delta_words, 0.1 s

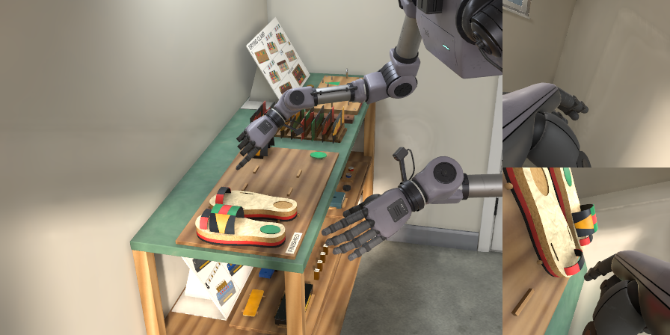R -76 890 1784, -66 72 20, -35 -7 -93, 71, tips 15 -12 123, 26 105 124, 5 43 74, -11 40 65, -27 38 60. L 134 714 1104, -80 53 29, 42 14 90, 96, tips 15 12 123, 26 -105 124, 5 -106 125, -16 -106 122, -40 -102 103. Base. Camera 1010, -3 46 89, 100 6 0

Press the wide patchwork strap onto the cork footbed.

R right 18 up 3 away 54 ccw 1 tipright 2 close 1t500500500i500500500m500500501r500500501l500500500 L right 0 tipaway 0 B500500500
